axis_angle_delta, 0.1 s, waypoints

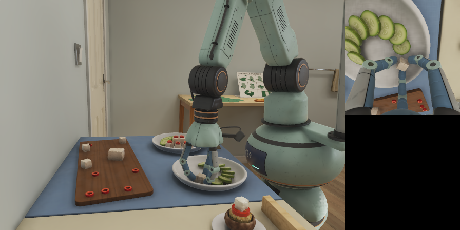R 339 215 26, 1 0 -100, 68 73 0, 29, tips 0 -22 146, 20 11 147, -21 11 146. Base. Camera 525 780 309, -17 -96 -20, -98 17 3

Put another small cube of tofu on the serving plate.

position: 0.1 0.0 0.9; rotation: 0.27 0.55 0.79 0.7; gripper: 2.9; thumb: 0.0 -0.1 0.0; index: 0.0 0.0 0.0; middle: 0.0 0.1 0.0
base: 0.1 0.1 0.0
